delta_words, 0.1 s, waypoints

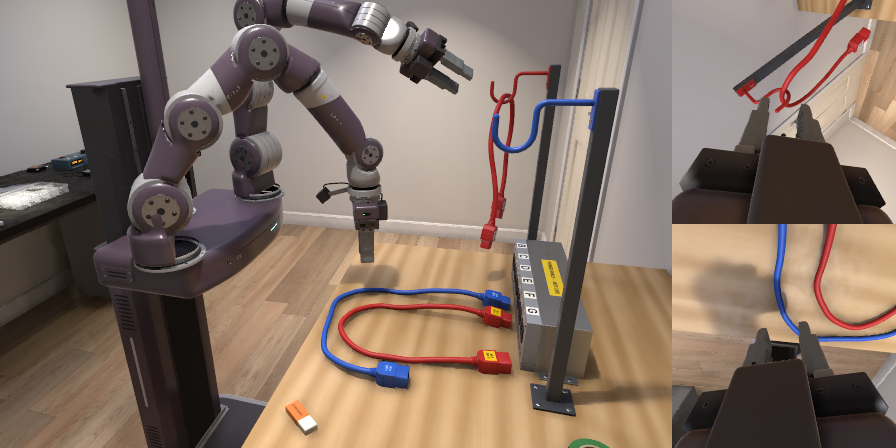R 53 434 911, 2 100 -1, 2 -1 -100, 36. L 261 88 1021, 85 51 10, -46 65 60, 36. Base. Camera 540, -1 37 93, 100 3 0

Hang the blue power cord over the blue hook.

R right 6 down 7 away 9 cw 1 L left 1 tipnear 1 B500500500
